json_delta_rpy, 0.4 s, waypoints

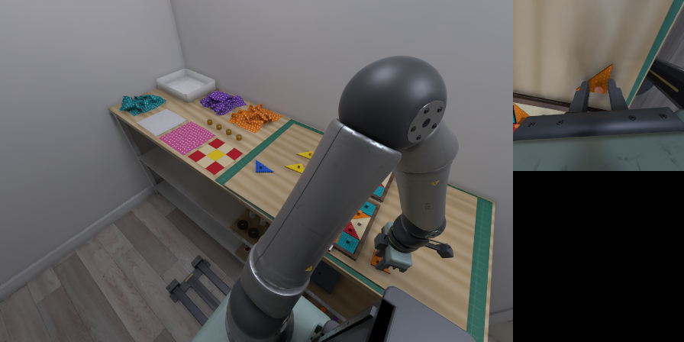R -150 -330 851, 0 0 -100, -33 94 0, 30. Base. Camera -18 87 1486, 43 -54 -72, -79 -62 0

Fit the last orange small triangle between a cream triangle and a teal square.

{"arm": {"position": {"x": 0.1, "y": 0.3, "z": 0.1}, "rotation": {"roll": 0.0, "pitch": 0.0, "yaw": -0.5}, "grip": 0.00}, "base": {"forward": -0.1, "left": 0.1, "turn_left": 0.0}}
